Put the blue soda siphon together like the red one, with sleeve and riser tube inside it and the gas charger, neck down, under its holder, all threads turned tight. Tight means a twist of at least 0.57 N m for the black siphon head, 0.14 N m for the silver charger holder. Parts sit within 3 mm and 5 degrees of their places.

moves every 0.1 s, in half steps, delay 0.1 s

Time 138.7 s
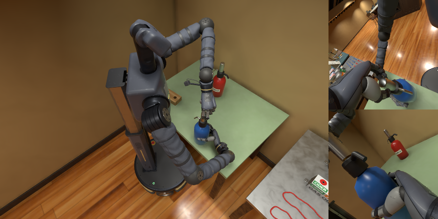C552 R536767405411517543542492590094t516495624i521608623m504600626r487599622l473597606e513724324 L535716406500600500489500599032t515476624i524430625m507430625r490460566l479461559e546646506

L504498500498456499500t500496500i500504500m500505500
Lt500497499i499501499m500502499
Lt501490497i499503499m500503498r500500498l500499499
Lt501484495i499506498m499506497r500500497l501500497
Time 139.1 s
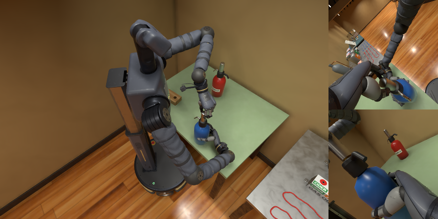C552 R536767405411517543542492590094t516495624i521608623m504600626r487599622l473597606e513724324 L536716406500600499459501591026t515474625i524433625m507433626r490460566l479461559e548657506

L500500500502506501500t501484495i499507498m499507497l501499497
L500500500502530501500t501484496i499508498m500508498r500500497e495478504
L500500500500558500500r500500497l500500498
L500500500500570500500m500507498l500500498
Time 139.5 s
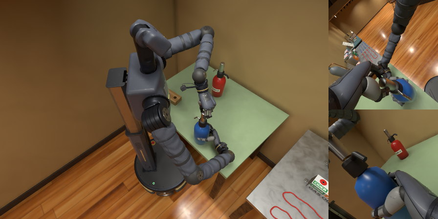C552 R536767405411517543542492590094t516495624i521608623m504600626r487599622l473597606e513724324 L536716406500600500467500594024t515472624i524434625m506433625r490460562l479460556e547655506

L501500498498572499500r500500497l500500498
Rt498527501r501494501 L499498497498572499500e504504493
L499498497500574500500r500499497l500499498
L499500497500582500500
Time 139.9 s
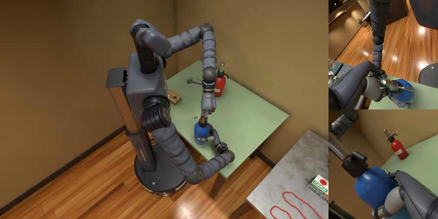C552 R536767406411517543542492590094t516495624i521608623m504600626r488599622l473597606e513724324 L536716406500600500518500598024t516473624i524434625m506434625r490460559l479460554e547653507

L499500497500592500500
L500500500500600500500r499499499l500499499e520546438
L498500499500604500500
L496500498500608500500e518518409
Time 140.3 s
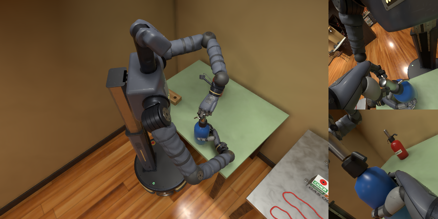C552 R536766406411517543542492590094t515495624i521608623m504600626r488599622l473597606e513724324 L536716406500600500573500568024t516472624i524434625m506434625r490459557l478459552e551663498

L496500498500610500500r500499499
Rt500527501r500494501 L498500499501610498500e508496397
L497500501501608498500
L497500501501608498500e497488409
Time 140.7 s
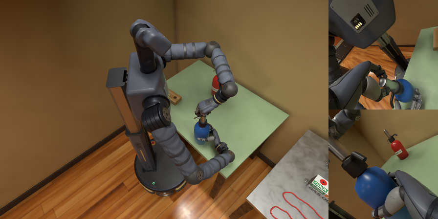C552 R536766405411517543542492590094t515495624i521608623m504600626r488599622l473597606e513724324 L536716405500600498600500496024t516472624i524434625m506434625r490458556l478458551e553665479

L497500501504606497500t499487497i499506499m500506498
L500500500504574497500t500494498i499503499m500502499
L500500500503528499500t499500500i500499500m500499500
L501500503501470498500t499502500i500499500m500498500
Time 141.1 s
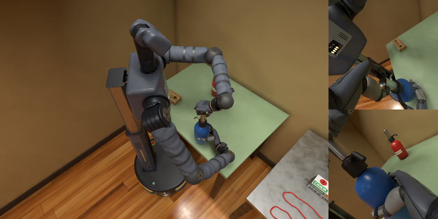C552 R536766405412518543542492590094t516495624i521608623m504600626r488599622l473597606e513724324 L535716405499600499575500434024t517473624i524433625m506434625r490458556l478458551e552663463

L500500504501420498500t499503500i500498500m500497500e507504554
L501500503500394500500t500503500i500496500m500496500
L501498503500388500500t500506500i500494500m500494500r500502502l500501502e502506597
L499498502500386500500t499505500r500502506l500501503
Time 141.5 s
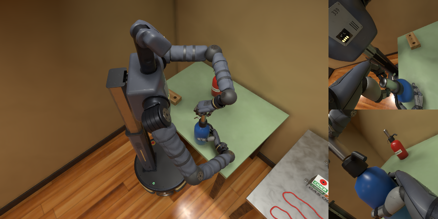C552 R536767405411517543542492590094t516495624i521608623m504600626r488599622l473597606e513725323 L536717405500600500596500474031t516477624i524430625m506430625r490458556l478458551e553665472

L499500502500386500500e490498606
L499502502499386502500t499501500l501502503e485486599
L499500502500388500500i500499500r500500502l501502503
L499498502500396500500r500500502l501501503
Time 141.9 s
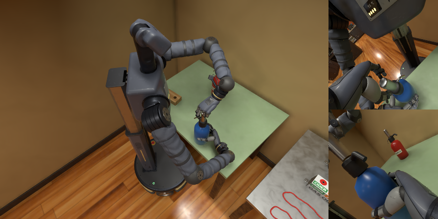C552 R536767405411517543542492590094t516495624i521608623m504600626r488599622l473597606e513724324 L536717405500600500585500553041t515481624i524426625m506426625r490460562l478460555e552664493

L499498502498408499500r500500502e479438555
L500500500497422501500r500500502l500500502e482424533
L500498500498450508500r500500502
L500498500499474515500l500500502
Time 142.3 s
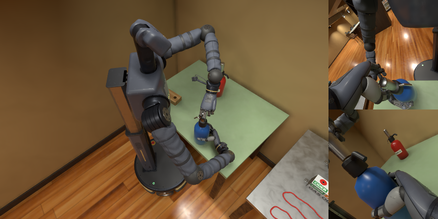C552 R536767405411517543542492590094t516495624i521608623m504600626r488599622l473597606e513724324 L536717406500600500532500595041t515481624i524425625m506426625r490460564l479461558e548652505

L504502502501484523500r500500501
L506502501500482530500
L506502501499480531500
L504502502499480531500
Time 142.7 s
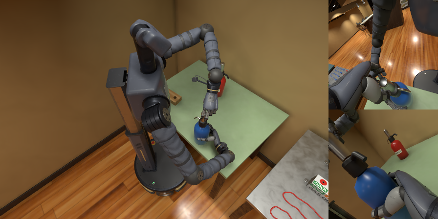C552 R536767405411517543542492590094t516495624i521608623m504600626r488599622l473597606e513724324 L536716405484599499515504599041t515481624i524425625m506426625r490460566l479461560e547654507

L504504502498480533500
L505504503498480533500e495528509
L505504503501482532500
L505502503501482532500
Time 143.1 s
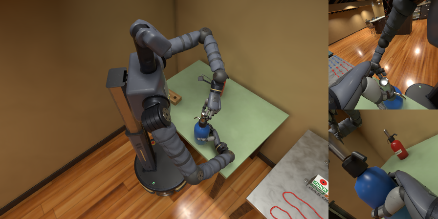C552 R536767405411517543542492590094t516495624i521608623m504600626r488599622l473597606e513724324 L536717406462592493499507600041t515481624i524425625m506426625r490460566l479461560e546661510

L504504502499480531500
L504504502499480531500
L503504504499480531500
L503504504499480531500
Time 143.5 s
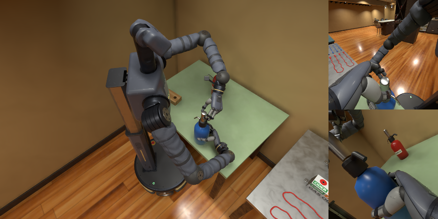C552 R536767405411517543542492590094t516495624i521608623m504600626r488599622l473597606e513724324 L537717406443581486483505598041t515481624i524425625m506426625r490460566l479461560e545668513

L504504502500484525500
L502502501500490516500
L499500502500496509500
hold
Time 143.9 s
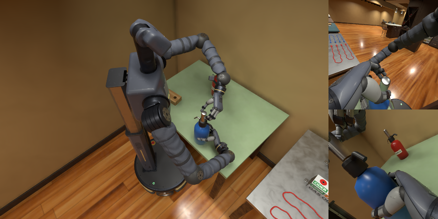C552 R536767405411517543542492590094t516495624i521608623m504600626r488599622l473597606e513724324 L537718406431569479471501596041t515481624i524425625m506426625r490460566l479461560e543673515

L500500500
hold
Lt500495500i500505500m500505500
L500502500501500498500
L500504500t500495500i500505500m500505500
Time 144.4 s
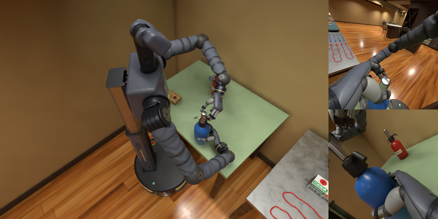C552 R536767405411517543542492590094t516495624i521608623m504600626r488599622l473597606e513724324 L537717406430568478471500596039t515480624i524426625m506427625r490460566l479461560e543673515

Lt500496500i500505500m501505500
Lt500496500i500505500m501505500
Lt500496500i500505500m500499500
Lt500498500i499501500m500501500
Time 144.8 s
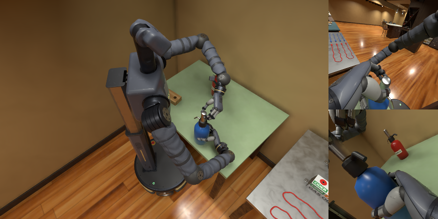C552 R536767405411517543542492590094t516495624i521608623m504600626r488599622l473597606e513724324 L537718406430568479471500596028t515475625i524433625m507432626r490460566l479461560e543673515

Lt501487496i499506498m499507497r500500498l500499498
L500500500498504499500t502476492i498511496m499513495r500500497l501500497
L499500497498516499500t503470489i498515495m499516494r500500497l501500497e510500482
L500500496500530500500r500500497l501499497
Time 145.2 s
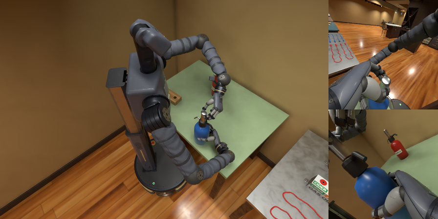C552 R536767405411517543542492590094t516495624i521608623m504600626r488599622l473597606e513724324 L537718406430568480473501596024t516473624i524434625m506433625r490460564l479461557e543673515

L502500496502536501500i498515495r500500497l501499497
L502498496500536500500t501470489r500500497
L500498496500536500500i498514496m500513495r500500497l500500498
L500498496500538500500
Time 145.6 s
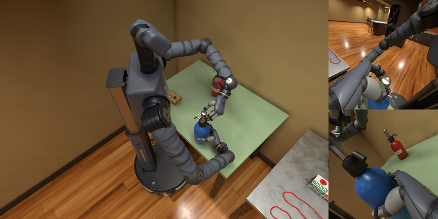C552 R536767405412517543543492590094t516495624i521608623m504600626r488599622l473597606e513724324 L537718406427569498498501600024t517474624i523435625m506435624r490460560l479460554e547675506

L500498496500538500500t500469488r500499497l500500498
Rt498527501r500494501 L500498496500538500500
L498500495500536500500e515492440
L496500495500536500500r499499499l500499499
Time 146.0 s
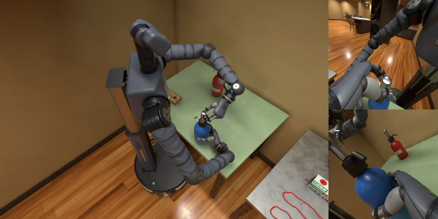C552 R536767405412517544543492590094t516495624i521608623m504600626r487599623l473597606e513724324 L537718405429568517525501597024t517473624i523434625m506436624r490459557l479460552e550677494

L497500496503538499500
L497500496503536499500
L498500499500522500500t499469488m500511496r500498499l500499499
L497500501500508500500
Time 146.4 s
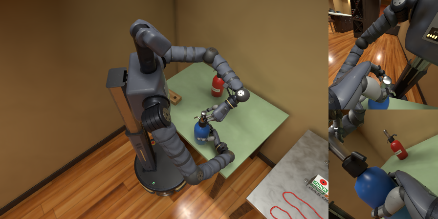C552 R536767405412517544543492590094t516495624i521608623m504600626r487599623l473597606e513724324 L537718405436568535548500588024t517474624i523434625m506436624r490458556l478459551e552676481

hold
hold
Lt498469488
Lt498471490m500510497
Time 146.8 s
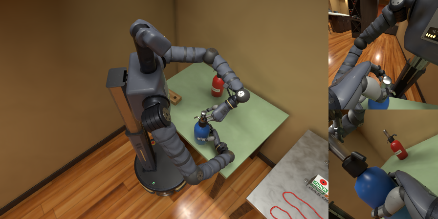C552 R536767405412518544543492590094t516495624i521608623m504600626r487599623l473597606e513724323 L537718405436569535548501588024t517474624i523434625m506436624r490457556l478458550e552676480

Lt498485496i500507498m500505499
Rt497526502r500495501 Lt500501500i500499500m500500501
Rt498512502i500496502m500494501r500498500 L499500502t500501500i500498500m500498500
Rt500501500i500501500m500501500r500501500l500501500 L499500502500504500500t500502500i499497500m500497500
Rt500499500i500501499m500502500r500502500l500501499 L503494499t500503500i500497500m500496500
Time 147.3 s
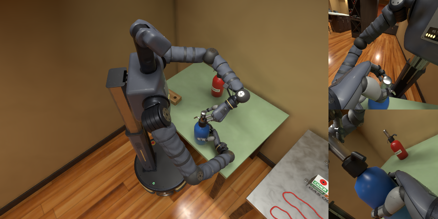C552 R536766405412518544543492590095t516494624i521609623m504600626r487599623l473597606e513724324 L537718405436568535549500587027t517476625i524432625m506435625r490457556l478458550e552676480

Rt500498500i500502498m500503500r500502500l500502499 L506484497t499508499i500492500m500491500r500502502l500501502
R505500498499500502500t500497500i500503497m500504499r500504500l500504498 L513466493t499511499i500489500m500484500r500501504l500501503
R512496495t500491498i500508495m500509497r500509497l500510494 L519446490t498508500i500492500m501489501r500502507l501502506
R527492488t499483492i500512492m500511494r500510496l500514491 L526430485m501495501l500501504e503460481
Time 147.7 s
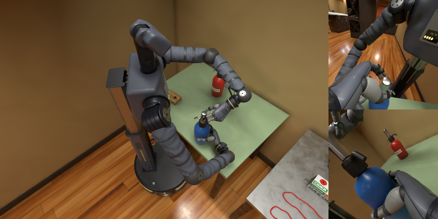C552 R536767405411517543542493590096t516491624i521611621m504604626r487602623l473599605e513724324 L538714404437568536550500587044t517483624i523424625m506424625r490458558l478459552e552674478

R541492479t497487493i500508495m500511494r500509495 L530420482m500501500r500500504l500500502e504452472
R550490475t499494496i500501499r500509495l499507495 L527428483r500500502l500500502e501458478
R555488475i500496503e531492515 L518446487499500502500m500501500r500500502
R555488475e534486521 L510468494
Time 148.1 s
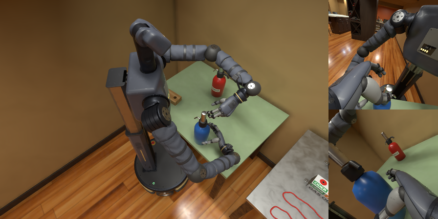C552 R544765401411517543543493590096t514476617i521621615m503617620r487614617l472613596e517723326 L544699401437569536550500587052t515487625i523420625m506420625r490459564l478460557e553665473

R554486477 Lr500501501l501500501
R540494481 Lr500501501l501500501
R528494486
R515496492 L500500500l500500501
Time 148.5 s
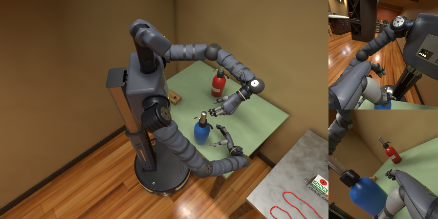C552 R555763396412517543543493590096t515477617i521617617m503617619r487618615l472614595e524720330 L546695400436568536550501587052t515487625i523420625m506420625r490460565l479460558e553663472

R506498497 Ll500501501
hold
hold
hold
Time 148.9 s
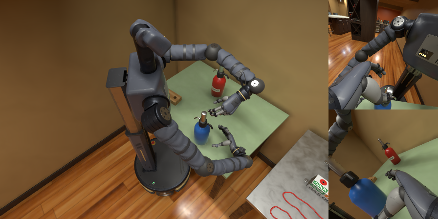C552 R557762395411517543543493590096t515477617i521617617m503617619r487618615l472614595e526719331 L546695400436568536550501587052t515487625i523420625m506420625r490460566l479461559e553663472

hold
hold
hold
hold
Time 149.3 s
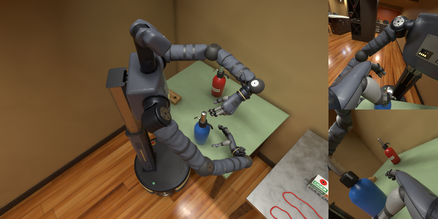C552 R557762395411517543543493590096t515477617i521617617m503617619r487618615l472614595e526719331 L546695400436568536550501587052t515487625i523420625m506420625r490460566l479461560e553663472

hold
hold
hold
hold
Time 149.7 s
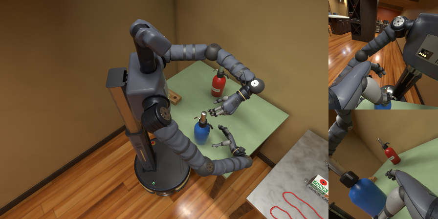C552 R557762395411517543543493590096t515477617i521617617m503617619r487618615l472614595e526719331 L546695400436568536550501587052t515487625i523420625m506420625r490460566l479461560e553663472

done
